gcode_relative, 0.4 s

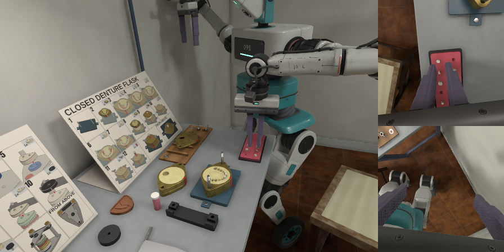R 310 -230 336, 0 0 -100, 0 -100 0, 128. L 343 311 62, 1 0 -100, 73 -69 1, 17. Base. Camera 786 852 497, -32 -83 -46, -91 41 -9

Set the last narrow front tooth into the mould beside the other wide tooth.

T2 G91 G1 X-9.4 Y-2.9 Z-20.1 A0.0 B0.0 C-2.2 S17.4
